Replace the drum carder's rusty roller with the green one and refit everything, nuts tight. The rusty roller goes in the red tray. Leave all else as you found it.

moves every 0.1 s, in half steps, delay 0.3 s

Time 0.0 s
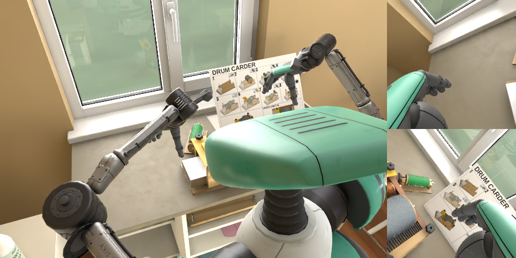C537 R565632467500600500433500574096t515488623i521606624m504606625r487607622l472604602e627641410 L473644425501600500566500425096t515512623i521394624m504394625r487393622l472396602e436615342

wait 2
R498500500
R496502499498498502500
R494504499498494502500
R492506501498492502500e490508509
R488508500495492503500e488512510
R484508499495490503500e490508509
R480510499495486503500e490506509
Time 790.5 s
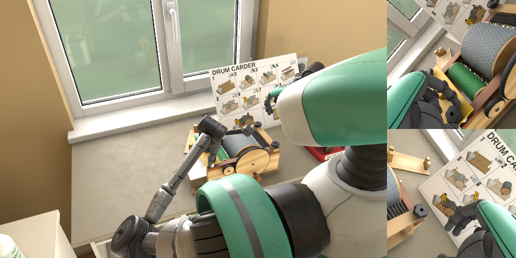C537 R567661485500600499429500571035t515522625i524572625m506573625r490540566l479539560e647618411 L507667434498600500504500400007t504469625i526440625m507456569r490460563l478460557e458651349

Lt495501500i504497500
Lt499503500i501495500
Lt507506500i495493500
Lt513508500i488492500
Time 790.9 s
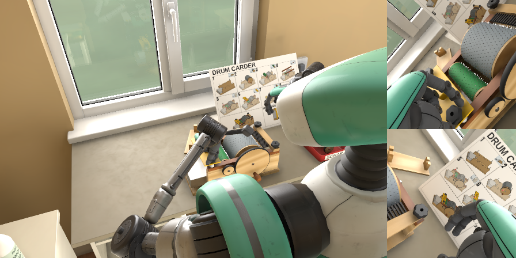C537 R567661485500600499429501571035t515522625i524572625m506573625r490540566l479539560e647618411 L507667434498600500504500400005t497469625i531440626m507456569r490460563l478460557e458651349

Lt515507500i485494500
Lt511502499i490499499
Lt506495499i496506499
Lt503489498i500511498
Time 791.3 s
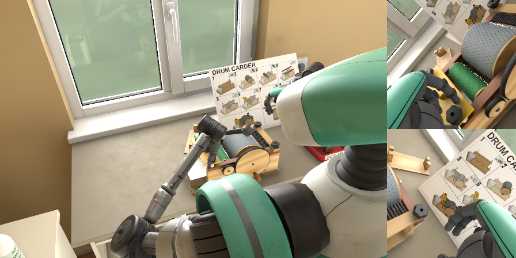C537 R567661485500600499429501571035t515522625i524572625m506573625r490540566l479539560e647618411 L507667434498600500504500400017t510476625i520431626m507456569r490460563l478460557e458651349

Lt501488498i500512498
Lt498489498i501510498
Li503510498
Lt497489498i504510498
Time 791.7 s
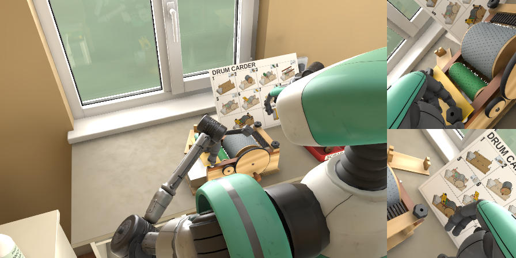C537 R567661485500600499429501571035t515522625i524572625m506573625r490540566l479539560e647618411 L507667434498600500504500400012t515473624i515435625m507456569r490460563l478460557e458651349

Lt496488497i504511497
Lt496487498i505512497
Lt496486498i504512497
Lt497485498i503512497
Lt499485498i501512497
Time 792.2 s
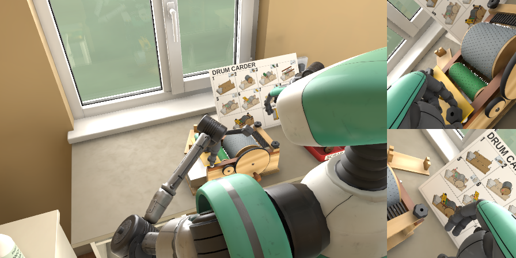C537 R567661485500600499429501571035t515522625i524572625m506573625r490540566l479539560e647618411 L507667434498600500504500400011t509472624i521437625m507456569r490460563l478460557e458651349

hold
Lt497498500i504500500
Lt495501500i505497500
Lt497502500i504495501
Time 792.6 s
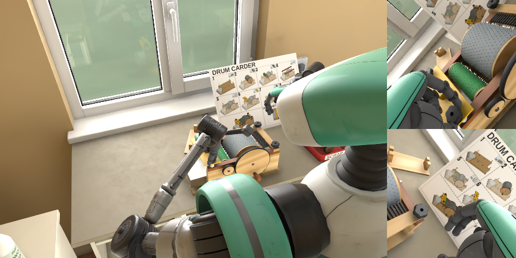C537 R567661485500600499429500571035t515522625i524572625m506573625r490540566l479539560e647618411 L507667434498600500504500400004t502468625i527441625m507456569r490460563l478460557e458651349

Lt503505499i498493500
Lt510507500i490492500
Lt515507500i485493500
Lt513504500i488497500
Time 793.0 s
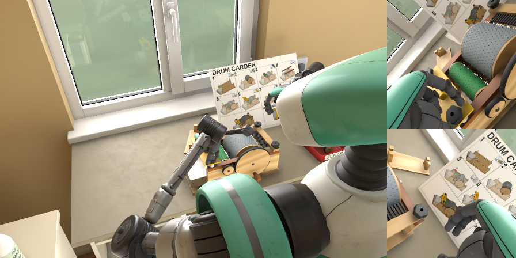C537 R567661485500600499429501571035t515522625i524572625m506573625r490540566l479539560e647618411 L507667434498600500504500400007t498469625i532438626m507456569r490460563l478460557e458651349

Lt508498499i493503499
Lt503491498i498509498
Lt501488498i500512498
Lt499489498i502511498
